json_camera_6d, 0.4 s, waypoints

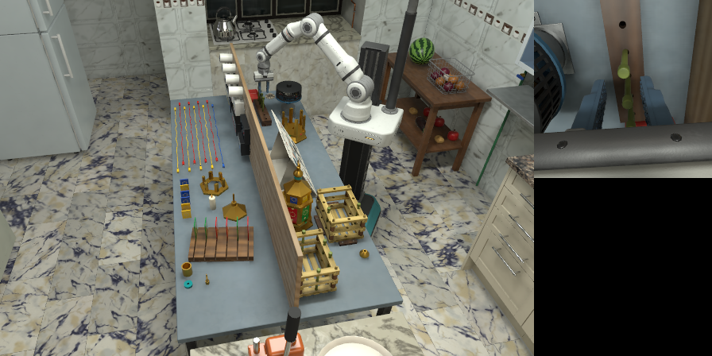R -20 -525 2485, -1 77 64, -98 12 -15, 34. Base. Camera 1369, 0 -77 -64
{"arm": {"position": [-0.020, -0.525, 2.485], "rotation": [0.193, 0.625, -0.756, -0.981, 0.117, -0.153], "gripper": 0.034}, "base": [0.000, 0.000, 0.000]}

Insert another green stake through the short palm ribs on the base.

{"arm": {"position": [-0.020, -0.494, 2.510], "rotation": [0.193, 0.625, -0.756, -0.981, 0.117, -0.153], "gripper": 0.034}, "base": [0.000, 0.000, 0.000]}
